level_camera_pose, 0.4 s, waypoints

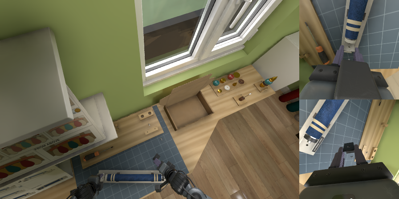R 52 856 -71, -40 86 32, -67 -51 54, 33. L -296 908 -163, 0 99 14, 0 14 -99, 33. Base. Head 0 69. Camera 987, 0 93 36, 100 0 0
R513714232460586532433449554033 L426727209500599514500514401033 B500500500 E500500

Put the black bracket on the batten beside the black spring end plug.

R525713217488596524473473593023 L426727209500599514500514401023 E499500
